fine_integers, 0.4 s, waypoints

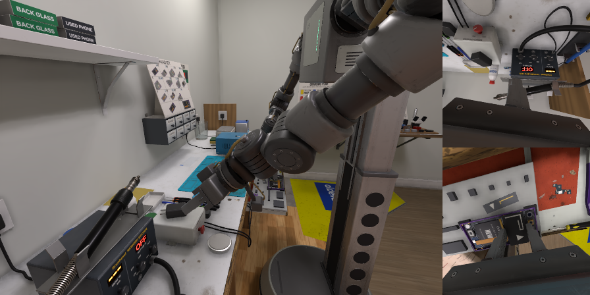R 211 -195 43, 0 0 -100, -7 -100 0, 41. L 474 461 259, 75 -6 -66, 19 97 13, 0. Base. Camera 329 843 528, 16 -94 -30, -99 -16 -3
21087,-19472,4333,31354,-1112,-20,4119,47365,46132,25900,2847,22797,512,0,0,0,0

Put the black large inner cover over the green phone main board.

20863,-19311,3366,31354,-1103,-28,3634,47378,46164,25873,2846,22797,511,33,6,-3,-3
